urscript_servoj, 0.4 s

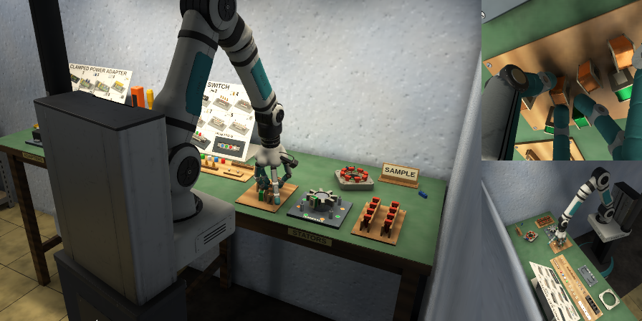R joints -3 19 125 2 27 -113, 518 28 41, 15 2 -99, -41 91 -5, 28, tips 0 -22 147, 109 -35 133, 13 18 147, -13 17 147, -108 -35 133. Torso joints 630. Base. Camera -477 -632 644, 72 57 -40, 62 -78 0
servoj([-0.0536, 0.3355, 2.1882, 0.0266, 0.4630, -1.9680])
rq_move(210)
set_thumb([0.000, -0.022, 0.147])
set_index([0.109, -0.035, 0.133])
set_middle([0.013, 0.018, 0.147])
set_ring([-0.013, 0.017, 0.147])
set_little([-0.108, -0.035, 0.133])
set_torso([0.630])
set_base([0.000, 0.000, 0.0000])

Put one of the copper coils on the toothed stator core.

servoj([-0.0533, 0.3422, 2.1899, 0.0270, 0.4534, -1.9687])
rq_move(217)
set_thumb([0.000, -0.018, 0.147])
set_index([0.112, -0.036, 0.129])
set_middle([0.011, 0.015, 0.147])
set_ring([-0.010, 0.014, 0.147])
set_little([-0.113, -0.037, 0.129])
set_base([0.000, 0.000, -0.0001])
